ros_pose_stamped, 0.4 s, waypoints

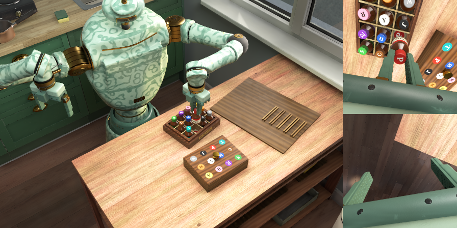R 362 -393 329, -1 1 -100, 74 67 0, 110. L 479 132 163, 0 1 -100, 96 28 0, 21. Base. Camera 1412 -433 1237, -64 31 -71, 47 88 -4
right_pose: {position: {x: 0.3620, y: -0.3927, z: 0.3292}, orientation: {x: -0.407, y: -0.913, z: -0.001, w: 0.004}}
right_gripper: {position: 0.1100}
left_pose: {position: {x: 0.4786, y: 0.1325, z: 0.1630}, orientation: {x: -0.598, y: -0.801, z: -0.002, w: 0.003}}
left_gripper: {position: 0.0208}
base: {forward: 0.0000, left: 0.0000, turn_left: 0.000}

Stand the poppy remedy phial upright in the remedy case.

right_pose: {position: {x: 0.3620, y: -0.3926, z: 0.3292}, orientation: {x: -0.407, y: -0.913, z: -0.001, w: 0.004}}
left_pose: {position: {x: 0.4775, y: 0.1309, z: 0.1186}, orientation: {x: -0.598, y: -0.801, z: -0.001, w: 0.003}}
left_gripper: {position: 0.0116}
base: {forward: 0.0001, left: 0.0000, turn_left: 0.000}
